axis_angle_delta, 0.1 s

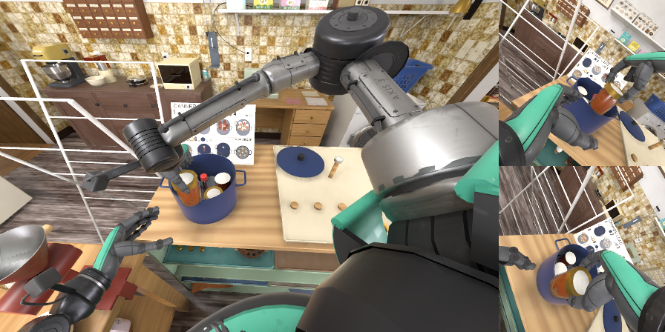R 434 -51 260, 3 -19 -98, 100 -1 3, 61, tips 17 9 125, 23 85 126, 6 86 125, -10 43 56, -22 42 51. L 372 40 195, 12 -94 -31, -99 -12 0, 91, tips 15 6 124, 21 -100 125, 4 -100 125, -13 -100 122, -28 -100 105. Base. Head -32 42. Camera 77 -44 599, 62 -39 -68, -52 -85 1

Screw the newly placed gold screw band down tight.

right position: 5.4 -3.9 0.4; rotation: -0.01 0.01 1.00 18.8; gripper: 4.5; thumb: -0.1 3.3 -0.7; index: 0.0 -1.5 -0.2; middle: 0.0 -1.7 -0.4; ring: 0.0 -0.1 0.0; little: 0.1 -0.1 0.0
left position: -1.2 1.0 -1.6; rotation: 0.98 0.18 0.00 6.7; index: 0.0 0.1 0.0; middle: 0.0 0.0 0.0; ring: 0.0 0.0 0.0; little: 0.0 0.0 0.0
base: 0.0 0.0 0.0
